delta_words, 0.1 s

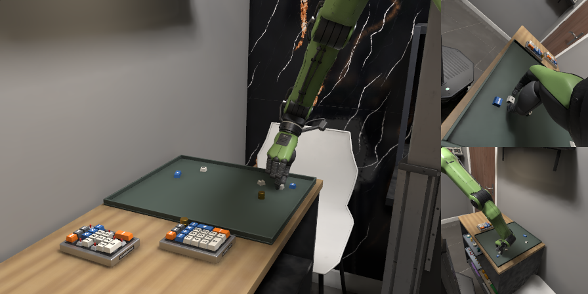R 174 476 1161, -7 100 4, -49 0 -87, 13, tips 15 27 125, 15 66 126, 6 44 74, -10 41 66. Base. Camera 500, 0 31 95, 100 -1 0

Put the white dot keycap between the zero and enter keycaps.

R down 2 tipaway 0 open 1t500500500i500500500m500500499r500500500 B500500500
